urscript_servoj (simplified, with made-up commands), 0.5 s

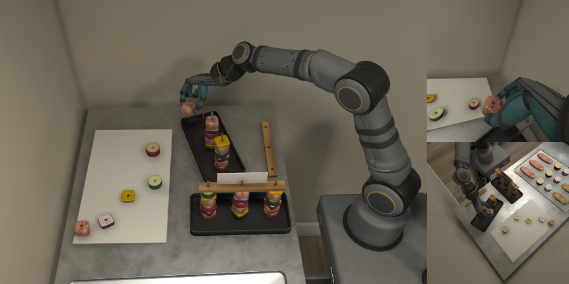R joints 41 24 -5 89 49 38 -25, 518 -297 174, 33 38 -87, 75 -66 0, 18, tips 13 18 104, 13 59 105, 5 38 53. Torso joints 532. Base. Camera 492 614 1055, -3 -66 -75, -100 3 1
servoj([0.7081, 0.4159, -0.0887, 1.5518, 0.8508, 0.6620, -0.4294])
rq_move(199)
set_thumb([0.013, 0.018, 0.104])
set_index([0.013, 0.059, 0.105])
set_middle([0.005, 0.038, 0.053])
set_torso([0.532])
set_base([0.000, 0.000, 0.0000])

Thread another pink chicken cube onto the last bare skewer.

servoj([0.8790, 0.5736, -0.1259, 1.2879, 0.8863, 0.9158, -0.5576])
rq_move(247)
set_thumb([0.014, 0.032, 0.101])
set_index([0.015, 0.046, 0.102])
set_base([0.000, 0.000, -0.0001])
